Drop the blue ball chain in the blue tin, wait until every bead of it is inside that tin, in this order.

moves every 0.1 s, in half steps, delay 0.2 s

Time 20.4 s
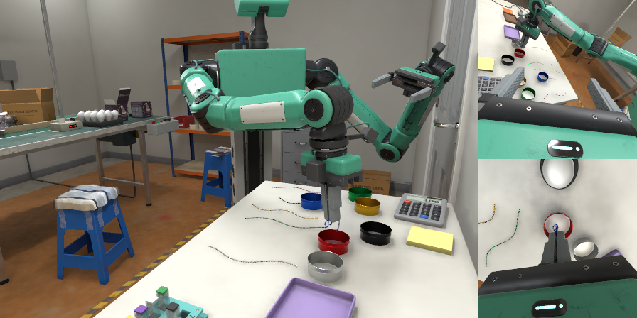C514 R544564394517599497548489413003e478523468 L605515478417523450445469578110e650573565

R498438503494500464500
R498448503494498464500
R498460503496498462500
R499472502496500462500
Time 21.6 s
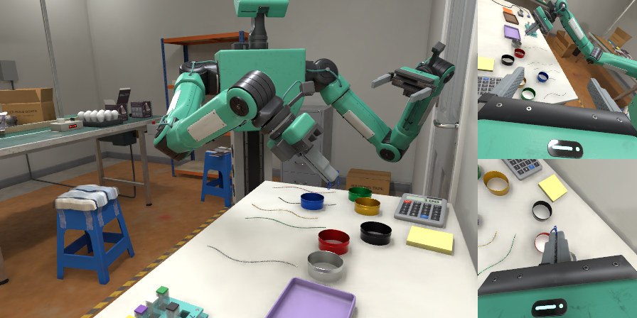C514 R544549394569572490532457416002e455542471 L605515478417523450445469578110e650573564

hold
hold
R497498501
R498498499
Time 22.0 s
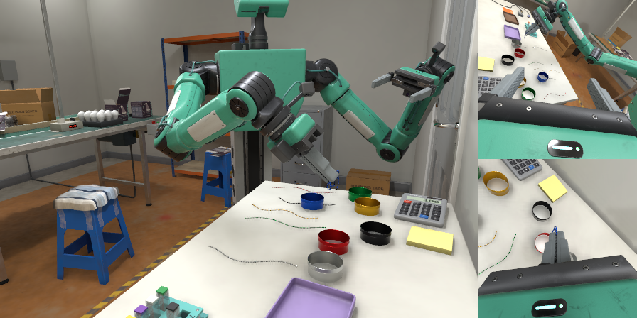C514 R544549394569572490532457416002e455542471 L605515478417523450445469578110e650573564

hold
R499498502
hold
hold
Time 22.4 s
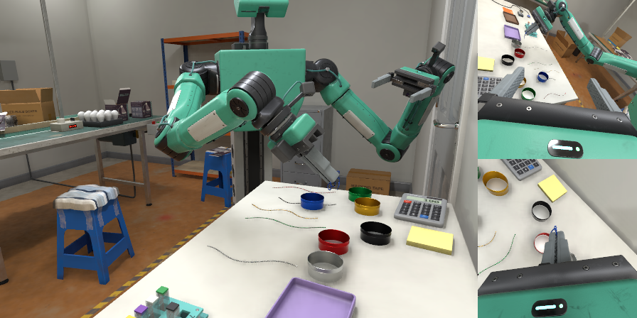C514 R544549394569572490532457416002e456542471 L605515478417523450445469578110e650573564

hold
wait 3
R498498511501502498500
R496498521505506496500
R497498538511512490500
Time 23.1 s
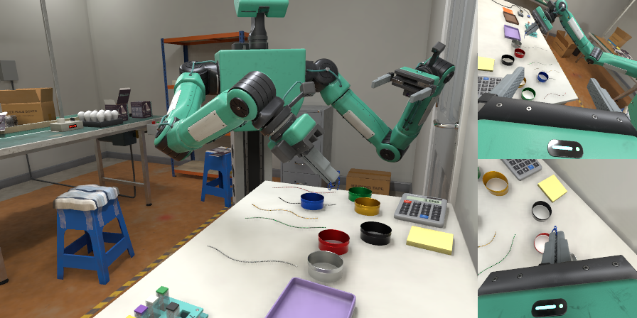C514 R544549394569572490532457416002e455542471 L605515478417523450445469578110e650573564

R499496554517518487500
R501498574520520487500
R500498587521520485500e472562537
R500498599521518485500e472566544
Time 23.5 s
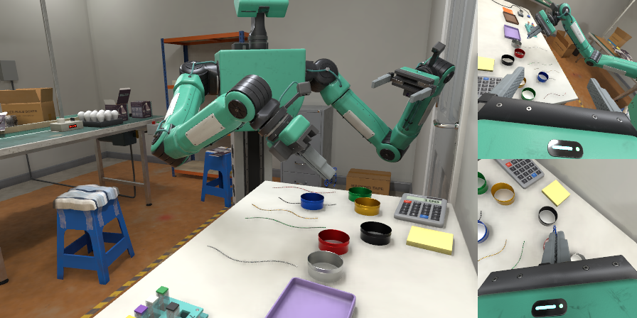C514 R544549403572568489520463409002e449551476 L605515478417523450445469578110e650573564

R501498604523518486500e474562545
R503498605523518486500e476556546
R502500603524518484500e480554547
R499498592525518487500e485548543
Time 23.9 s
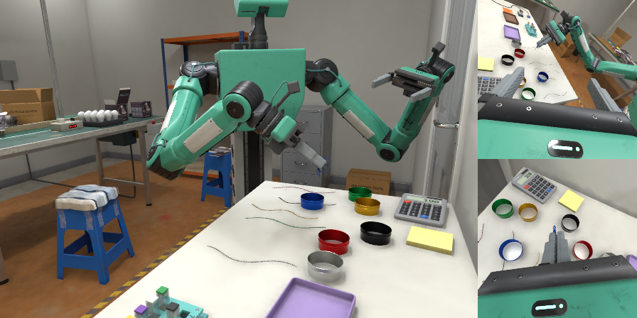C514 R545549426578562488502479402002e443564485 L605515478417523450445469578110e650573564

R501502578524518492500e494540536
R501506559520514494500
R500516542517510496500
R500528523511506497500
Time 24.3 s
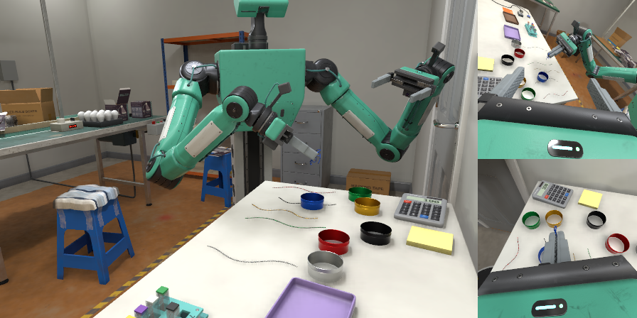C514 R545549442581558487488495401002e441573494 L605515478417523450445469578110e650573564

R498538511
R498550503
R499558502
R499562502
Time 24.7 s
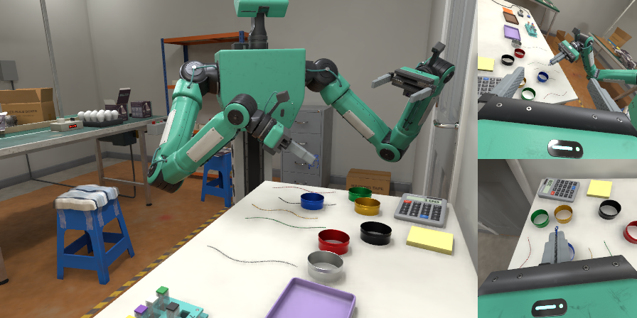C514 R546556445581558488485500401002e439577499 L605515478417523450445469578110e650573564

R496560502
R496554502e497520527
R497546501e501518524
R499532502
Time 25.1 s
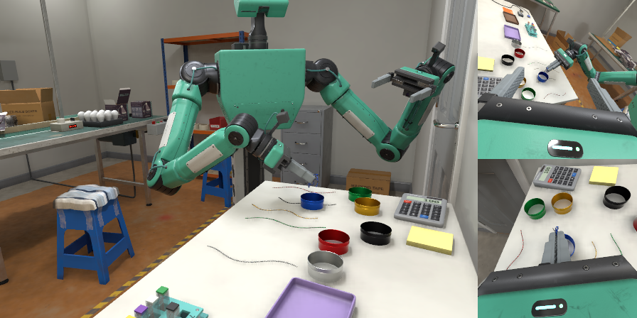C514 R545569445581558488485500401002e437581505 L605515478417523450445469578110e650573564

R497518501
R497508501
hold
hold
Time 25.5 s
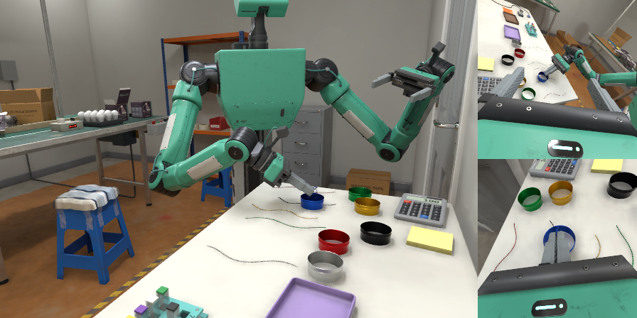C514 R545575445581558488485500401002e437583507 L605515478417523450445469578110e650573564

hold
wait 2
R499498502500500500518
hold
hold
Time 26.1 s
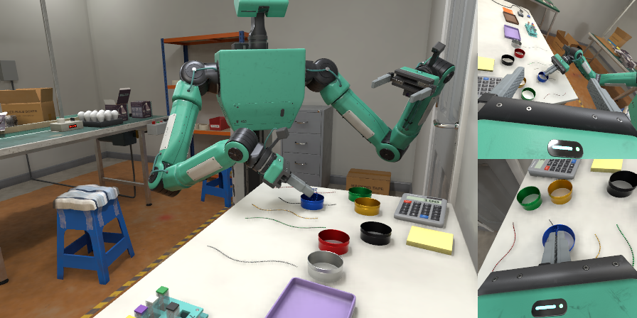C514 R546575445581558488485500401020e437583507 L605515478417523450445469578110e650573564

hold
hold
hold
R493484503500500500540
R489470503
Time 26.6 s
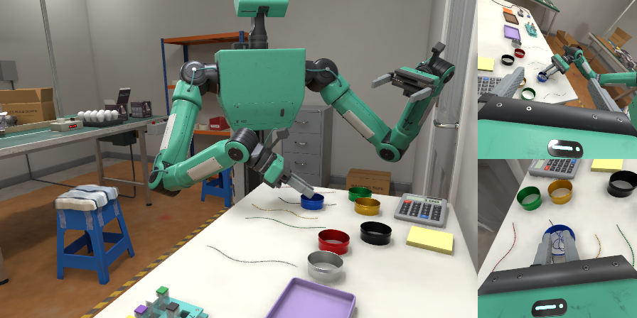C514 R546575445581558488485500401020e437583507 L605515478417523450445469578110e650573564

R479448503
R468430506
R457420508
R449426510
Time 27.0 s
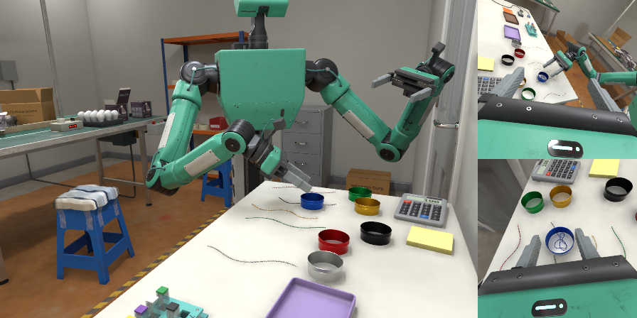C514 R542566445581558488485500401060e435580504 L605515478417523450445469578110e650573564

R447436509e474482489
R455452507
R470468507
R481482504
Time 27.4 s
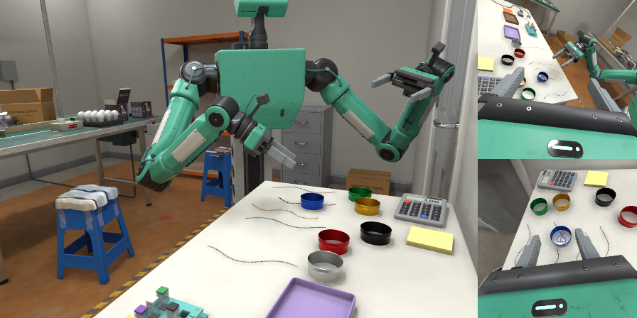C514 R531552447581558488485500401060e429576501 L605515478417523450445469578110e650573564

R489494503
hold
R499498502
hold
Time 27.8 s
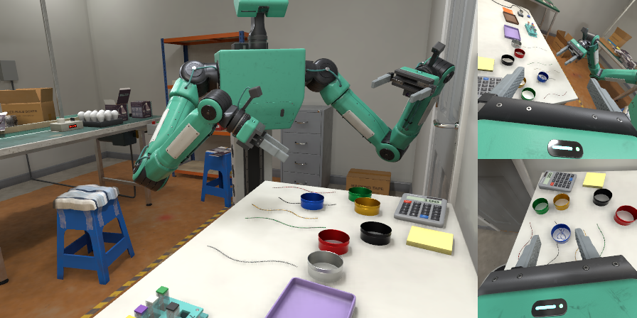C514 R529550447581558488485500401060e427575501 L605515478417523450445469578110e650573564

hold
hold
hold
hold
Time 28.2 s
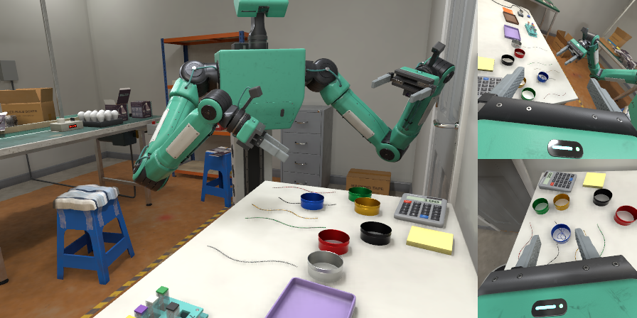C514 R529550447581558488485500401060e427575501 L605515478417523450445469578110e650573564

hold
hold
hold
hold
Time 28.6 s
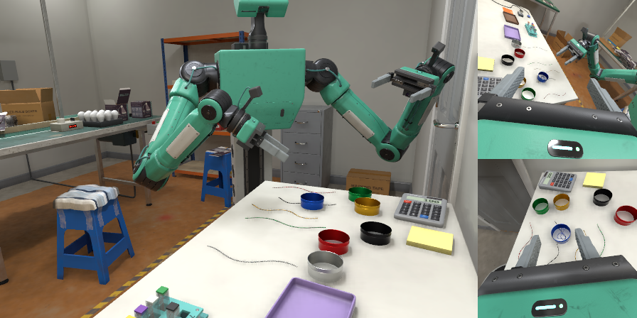C514 R529550447581558488485500401060e427575501 L605515478417523450445469578110e650573564

hold
hold
hold
hold
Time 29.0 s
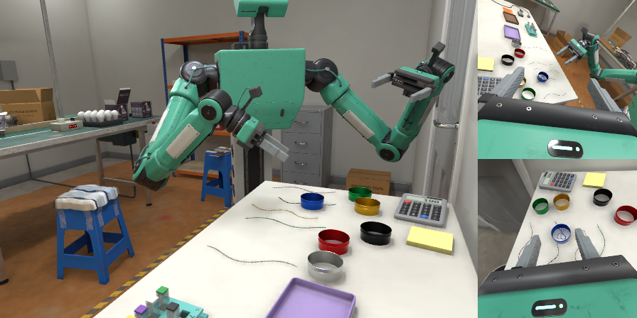C514 R529550447581558488485500401060e427575501 L605515478417523450445469578110e650573564

hold
hold
hold
hold
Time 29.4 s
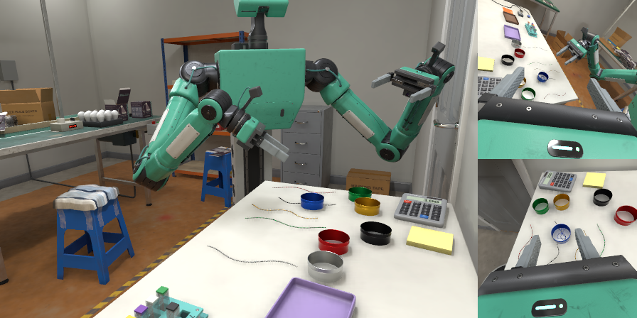C514 R529550447581558488485500401060e427575501 L605515478417523450445469578110e650573564

done
